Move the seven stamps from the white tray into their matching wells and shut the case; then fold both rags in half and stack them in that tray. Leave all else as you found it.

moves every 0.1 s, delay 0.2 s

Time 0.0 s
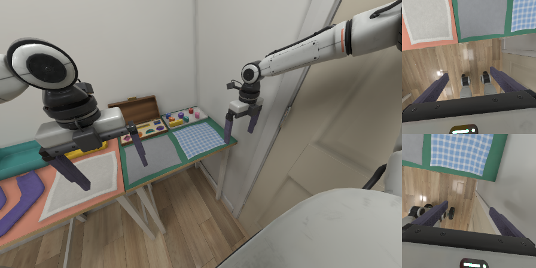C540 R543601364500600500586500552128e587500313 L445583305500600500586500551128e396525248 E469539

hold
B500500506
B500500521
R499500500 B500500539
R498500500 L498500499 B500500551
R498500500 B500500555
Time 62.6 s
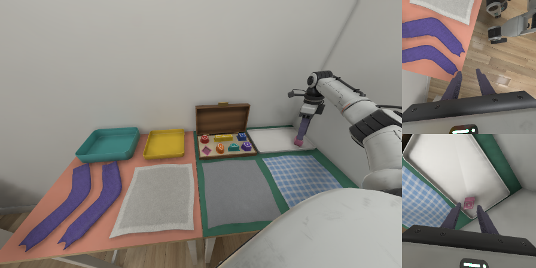C540 R627613379513598488570500571049e607553313 L393592263500600500551500414044e373539193 E469539

R500516500
R499512500
R500506500500500500460
R500502500500500500460
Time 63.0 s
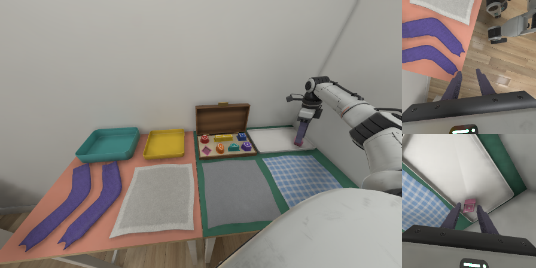C540 R627620378513598488570500571049e608555312 L393592263500600500551500414044e373539193 E469539

R500501500500500500460
R500500500
R500500500500500500463
hold
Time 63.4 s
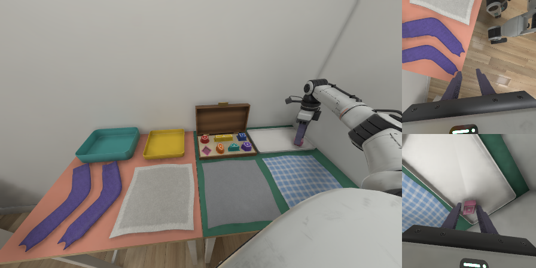C540 R627621378513598488570500571037e608555312 L393592263500600500551500414044e373539193 E469539

R500498500
R500489500
R500478500
R498471500
R493470499
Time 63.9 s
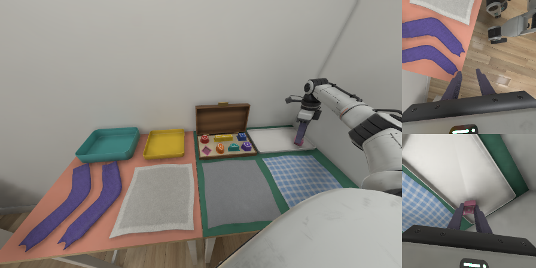C540 R627619378513598488570500571031e608555312 L393592263500600500551500414044e373539192 E469539

R480479497e504493497
R465491495e506497494
R451498493500501500500e504501497
R442500493e500504499
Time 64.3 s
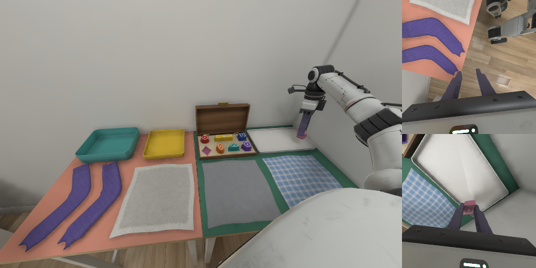C540 R620607378513598488570499571031e610552311 L393592263500600500551500414044e373539193 E469539

R438500492499501501500e494506504
R438500491
R438501492499501501500
R438501492500501501500e482510514
